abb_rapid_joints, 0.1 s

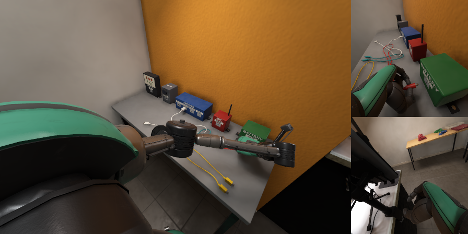R joints 37 22 -10 95 -20 -97 123, 611 -402 239, 77 -13 -63, -28 -95 -15, 10, tips 15 29 124, 15 65 125, 7 44 74, -10 40 66, -21 39 60. L joints 60 9 -78 66 16 -102 156, 582 91 36, 49 2 -87, 4 -100 0, 1, tips 18 -34 106, 19 -56 108, 6 -45 63, -10 -43 56, -22 -42 51. Torso joints 325. Base. Head 43 38. Camera 86 59 552, 54 54 -64, 69 -73 -4
T_ROB_R: MoveAbsJ [37.5,22.5,-10.4,95.2,-20.3,-96.8,122.7], vmax, fine, tool0;
T_ROB_R: g_MoveTo 9.9;
T_ROB_R: Set_thumb [15.4,29.3,124.0];
T_ROB_R: Set_index [15.5,64.5,125.4];
T_ROB_R: Set_middle [6.7,43.7,74.0];
T_ROB_R: Set_ring [-9.8,40.3,65.9];
T_ROB_R: Set_little [-21.5,39.0,59.6];
T_ROB_L: MoveAbsJ [60.4,8.5,-77.7,65.9,16.2,-102.4,156.0], vmax, fine, tool0;
T_ROB_L: g_MoveTo 1.3;
T_ROB_L: Set_thumb [17.7,-34.4,106.4];
T_ROB_L: Set_index [19.2,-56.1,108.3];
T_ROB_L: Set_middle [6.2,-45.3,62.5];
T_ROB_L: Set_ring [-9.8,-42.6,55.9];
T_ROB_L: Set_little [-21.9,-41.9,51.4];
Set_torso [325.3];
Set_base [0.0,0.0,0.0];
Set_head [43.3,37.6];

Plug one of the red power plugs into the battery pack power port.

T_ROB_R: MoveAbsJ [37.5,22.5,-10.4,95.3,-20.3,-96.8,122.7], vmax, fine, tool0;
T_ROB_R: g_MoveTo 10.3;
T_ROB_R: Set_thumb [15.5,29.4,124.1];
T_ROB_R: Set_index [15.3,63.9,125.4];
T_ROB_R: Set_middle [6.6,43.9,73.6];
T_ROB_R: Set_ring [-9.9,40.4,65.7];
T_ROB_R: Set_little [-21.4,39.1,59.5];
T_ROB_L: MoveAbsJ [61.3,5.7,-77.3,59.3,15.9,-99.0,154.5], vmax, fine, tool0;
T_ROB_L: g_MoveTo 0.0;
T_ROB_L: Set_thumb [19.5,-50.3,97.3];
T_ROB_L: Set_index [21.5,-41.4,98.9];
T_ROB_L: Set_middle [6.3,-45.3,62.4];
T_ROB_L: Set_ring [-9.7,-43.1,56.2];
T_ROB_L: Set_little [-21.6,-41.9,51.5];
